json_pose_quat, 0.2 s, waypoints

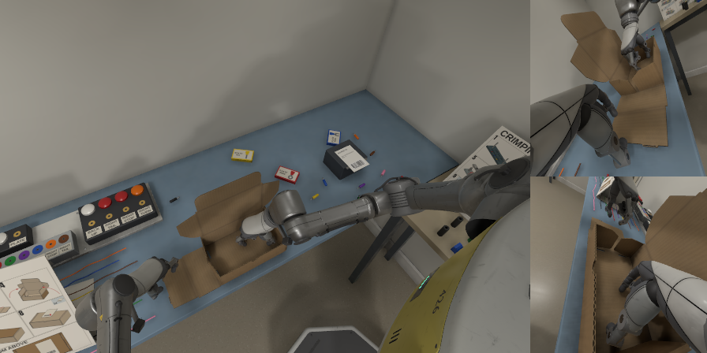R 522 -46 18, -7 -6 -100, 76 65 -9, 42, tips 12 9 131, 16 88 131, 7 47 80, -11 44 71. L 628 220 37, 5 -20 -98, -23 95 -21, 28, tips 15 -20 122, 17 -81 123, 6 -47 80, -11 -44 71. Base. Camera 224 261 927, 40 -46 -79, -74 -67 2
{"right": {"position": [0.522, -0.046, 0.018], "rotation": [0.018, -0.418, -0.908, 0.040], "gripper": 0.042, "thumb": [0.012, 0.009, 0.131], "index": [0.016, 0.088, 0.131], "middle": [0.007, 0.047, 0.080], "ring": [-0.011, 0.044, 0.071]}, "left": {"position": [0.628, 0.220, 0.037], "rotation": [0.014, -0.117, 0.988, -0.105], "gripper": 0.028, "thumb": [0.015, -0.020, 0.122], "index": [0.017, -0.081, 0.123], "middle": [0.006, -0.047, 0.080], "ring": [-0.011, -0.044, 0.071]}, "base": [0.000, 0.000, 0.000]}

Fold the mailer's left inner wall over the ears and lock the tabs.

{"right": {"position": [0.520, -0.047, 0.009], "rotation": [0.022, -0.416, -0.908, 0.049], "gripper": 0.044, "thumb": [0.012, 0.011, 0.131], "index": [0.016, 0.093, 0.133], "middle": [0.007, 0.048, 0.079]}, "left": {"position": [0.629, 0.220, 0.035], "rotation": [0.014, -0.117, 0.988, -0.104], "index": [0.016, -0.082, 0.124]}}
